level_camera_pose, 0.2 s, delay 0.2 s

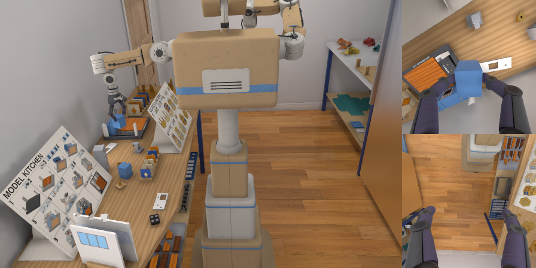R 233 560 1758, 0 100 0, -100 0 8, 126, tips 0 -74 146, 0 74 147. L -519 782 1654, 0 100 0, -52 0 -85, 41, tips 0 29 146, 0 -29 146. Base. Camera 959, -3 49 87, 100 7 0
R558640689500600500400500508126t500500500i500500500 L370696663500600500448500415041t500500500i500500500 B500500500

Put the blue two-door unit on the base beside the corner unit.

R558640690 L370696664500600500448500415027t500478493i500532488 B562500499
